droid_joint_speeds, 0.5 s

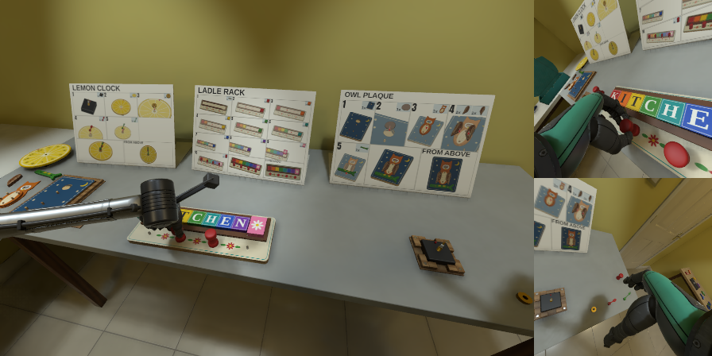R joints 115 90 -85 126 -114 101 -106, 421 -412 270, -1 0 -100, 69 -72 -1, 96, tips 15 -12 123, 21 106 124, 4 106 125, -13 107 122, -28 104 102. L joints 78 74 -89 129 37 -93 111, 437 319 57, 4 3 -100, -61 -79 -4, 19, tips 16 -29 123, 23 -64 125, 5 -62 123, -10 -40 63, -21 -39 57. Torso joints 233. Base. Head 11 32. Camera 148 17 494, 76 17 -63, 20 -98 -3

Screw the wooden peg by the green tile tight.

[0.00, 0.00, 0.00, 0.00, 0.00, 0.00, 0.00, 0.00, 0.000, 0.000, 0.000, 0.000, 0.000, 0.000, 0.000, 0.000, 0.000, 0.000, 0.000, 0.000, 0.000, 0.000, 0.000, -0.06, 0.50, 0.00, 0.11, -0.02, 1.12, -1.27, 0.97, -0.001, 0.000, 0.002, 0.000, 0.002, -0.001, 0.000, 0.000, 0.000, 0.000, 0.000, -0.008, -0.001, -0.002, -0.007, 0.000, 0.000, 0.000, 0.000, 0.00, 0.00]
